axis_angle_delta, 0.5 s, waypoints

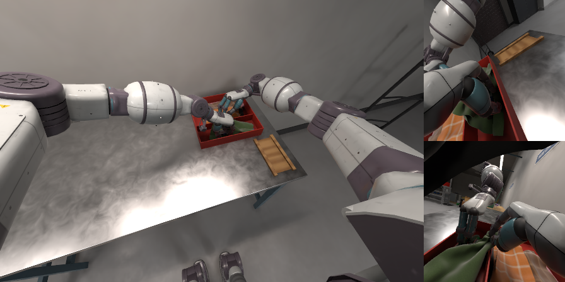R 717 -236 84, -35 53 -77, 5 83 55, 0, tips 21 53 151, 33 68 154, 5 68 154. L 625 -206 40, -1 -8 -100, -4 100 -8, 17, tips 21 -32 153, 23 -84 155, 9 -55 93. Base. Head -14 54. Camera 163 -18 673, 56 -14 -81, -25 -97 0

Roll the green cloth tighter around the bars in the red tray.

right position: 0.0 0.0 0.0; thumb: 0.4 2.4 -1.1; index: -0.3 -1.9 -0.9; middle: 0.1 -0.9 -0.4
left position: -0.3 -0.2 -0.3; rotation: 0.94 -0.33 0.00 0.5; gripper: 1.6; thumb: 0.0 -0.2 0.0; index: 0.0 0.2 0.0; middle: 0.0 0.1 0.0
base: 0.0 0.0 0.0
head: 0.1 0.0
